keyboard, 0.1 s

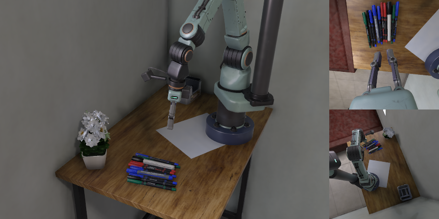R 25 480 836, -10 99 2, 9 -1 100, 14. Camera 661, 1 47 88, 100 -2 0

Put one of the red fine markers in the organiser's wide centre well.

> d10 f18 s2 e3 j1 x1
